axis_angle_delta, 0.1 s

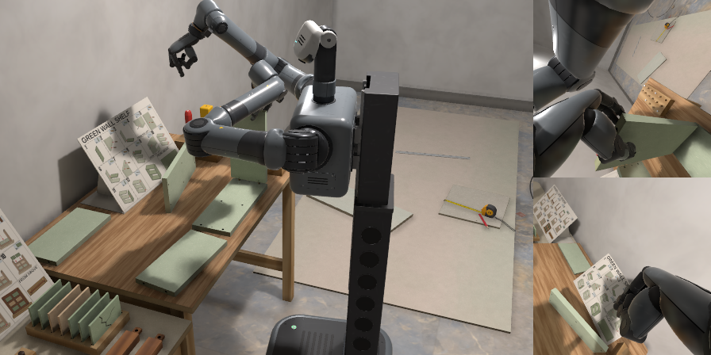R 560 -263 447, 0 -1 -100, 97 25 0, 0, tips 24 44 81, 24 48 124, 6 44 75, -13 40 67. L 307 -292 299, 43 -8 -90, 25 97 3, 44, tips 17 -16 123, 26 -77 125, 6 -77 125, -15 -77 121. Base. Camera -96 1562 1092, 17 -86 -48, -98 -19 -1

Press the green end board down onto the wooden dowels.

right position: 0.0 0.0 0.0; thumb: 0.0 0.1 0.0; index: 0.0 -0.1 0.1; middle: 0.0 0.0 0.1; ring: 0.0 0.0 0.0
left position: -1.5 0.3 3.2; rotation: 0.95 0.19 0.23 0.1; gripper: 4.5; thumb: 0.0 0.0 0.1; index: 0.0 0.0 0.0; middle: 0.0 0.0 0.0; ring: 0.0 0.1 0.0
base: 0.0 0.0 0.0
